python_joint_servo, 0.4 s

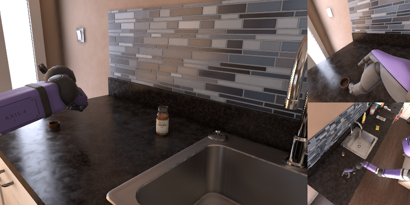R joints -5 22 85 -60 -44 75, 542 281 89, -11 69 -72, 98 19 3, 37, tips 15 9 122, 15 85 123, 6 36 87, -9 31 78, -18 32 70. Torso joints 371. Camera 190 -484 341, 70 66 -28, 69 -72 2
arm.servo_j([-0.087, 0.391, 1.487, -1.040, -0.771, 1.304])
arm.gripper.move(0.037)
arm.move_thumb(0.015, 0.009, 0.122)
arm.move_index(0.015, 0.085, 0.123)
arm.move_middle(0.006, 0.036, 0.087)
arm.move_ring(-0.009, 0.031, 0.078)
arm.move_little(-0.018, 0.032, 0.070)
torso.move(0.371)

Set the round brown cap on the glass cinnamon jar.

arm.servo_j([-0.123, 0.385, 1.391, -0.986, -0.701, 1.255])
arm.gripper.move(0.031)
arm.move_thumb(0.015, 0.011, 0.122)
arm.move_index(0.015, 0.083, 0.123)
arm.move_middle(0.006, 0.035, 0.087)
arm.move_ring(-0.009, 0.031, 0.077)
arm.move_little(-0.017, 0.033, 0.070)
